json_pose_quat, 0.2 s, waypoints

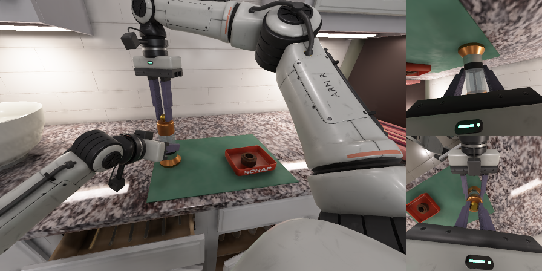R 521 -289 182, 0 0 -100, 95 31 0, 25. L 522 -290 69, 39 -78 -50, 89 45 0, 52. Base. Head -46 29. Camera 133 -65 350, 61 -63 -48, -72 -70 0
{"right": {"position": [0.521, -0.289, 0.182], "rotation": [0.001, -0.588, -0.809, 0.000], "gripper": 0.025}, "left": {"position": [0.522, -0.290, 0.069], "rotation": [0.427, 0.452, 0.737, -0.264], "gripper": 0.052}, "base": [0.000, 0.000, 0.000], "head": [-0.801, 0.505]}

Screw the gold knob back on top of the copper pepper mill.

{"right": {"position": [0.522, -0.290, 0.182], "rotation": [0.001, -0.752, -0.659, 0.000], "gripper": 0.038}, "left": {"position": [0.523, -0.290, 0.068], "rotation": [0.426, 0.452, 0.738, -0.264], "gripper": 0.040}}
